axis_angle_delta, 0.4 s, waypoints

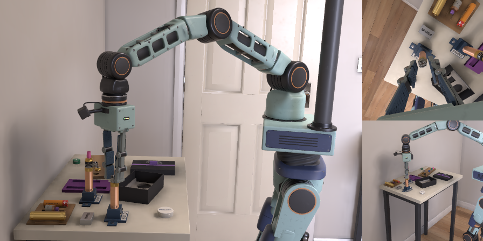R 473 489 128, 0 0 -100, 85 -53 0, 29. Base. Camera 104 1507 498, 18 -96 -21, -98 -20 3

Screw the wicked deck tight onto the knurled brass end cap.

position: 0.0 0.0 0.0; rotation: -0.01 0.01 1.00 55.0
base: 0.0 0.0 0.0
